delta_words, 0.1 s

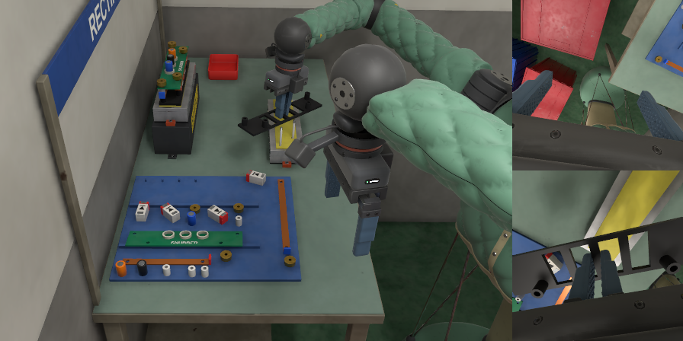R 80 734 1208, -8 100 -1, 73 6 68, 10. L 134 508 560, 0 100 0, -21 0 98, 110. Base. Camera 876, 1 61 79, 100 -2 0

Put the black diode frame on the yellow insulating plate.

R right 7 away 44 tipaway 2 ccw 20 tipright 2 close 10 L right 0 B500500500
